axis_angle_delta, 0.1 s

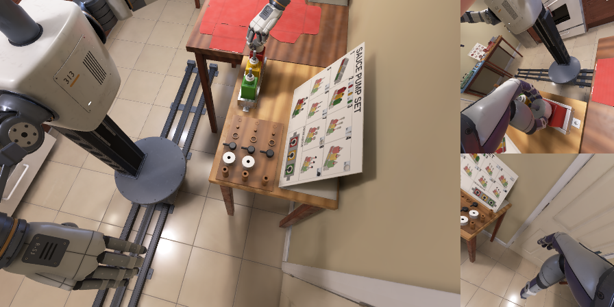R 431 -397 1194, 0 0 -100, 100 0 0, 96, tips 15 -12 123, 21 106 124, 4 106 125, -13 107 122, -28 104 102. L 570 375 987, 2 -2 -100, 67 74 0, 36, tips 16 -20 124, 24 -71 125, 6 -71 125, -10 -42 56, -22 -42 51. Base. Camera 657 -356 1626, -12 38 -92, 97 23 -3

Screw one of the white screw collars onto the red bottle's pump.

right position: 0.0 0.0 0.0; rotation: 0.95 -0.28 0.16 0.1; thumb: 0.0 0.0 0.0
left position: -0.1 0.0 -0.2; rotation: 0.03 0.02 -1.00 19.8; gripper: 2.1; thumb: 0.1 -1.8 -0.4; index: -0.1 0.9 -0.2; middle: 0.0 0.8 -0.2; ring: 0.0 0.0 0.0; little: 0.0 0.0 0.0
